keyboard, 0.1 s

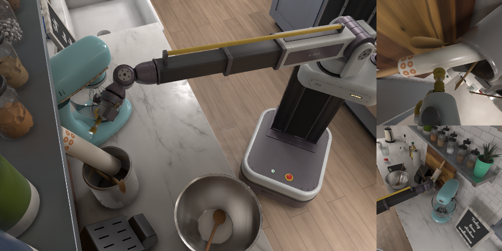R -287 757 492, -45 34 -82, 46 88 11, 40. Camera 1012, 0 83 56, 100 0 0

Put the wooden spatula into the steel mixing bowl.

> a15 r2 w5 k2 e2 l1
